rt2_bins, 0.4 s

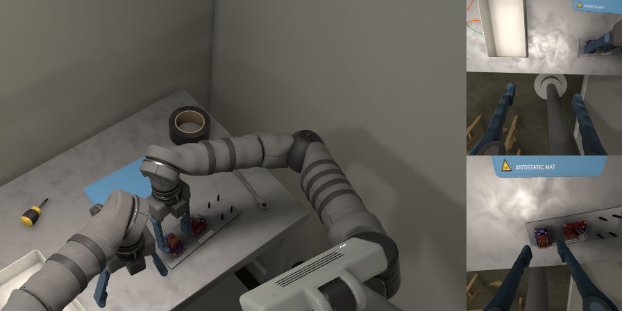R 483 -188 70, -16 3 -99, -13 -99 -1, 57. L 415 26 231, 0 0 -100, -35 -94 0, 124. Camera -104 492 1542, 34 -52 -79, -79 -61 6

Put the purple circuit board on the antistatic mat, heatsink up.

0 128 128 112 126 128 128 138 128 128 128 128 128 128 0
